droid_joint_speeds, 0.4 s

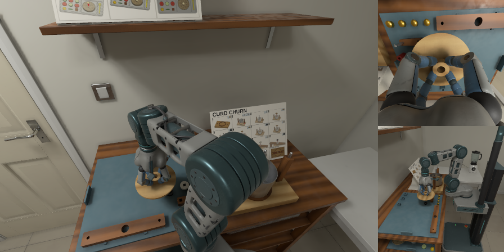R joints -26 0 -18 127 -1 70 -16, 422 181 172, 1 1 -100, 73 69 1, 34, tips 0 -25 156, 26 0 157, 0 27 157, -27 0 157. Torso joints 584. Base. Head -13 38. Camera 24 144 709, 77 -18 -62, -23 -97 0

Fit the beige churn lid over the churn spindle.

[0.50, 0.03, -0.44, -0.02, 0.01, 0.46, -0.54, 0.88, 0.000, 0.000, 0.000, 0.000, 0.000, 0.000, 0.000, 0.000, 0.000, 0.000, 0.000, 0.000, 0.000, 0.000, 0.000, 0.000, 0.00, 0.00]
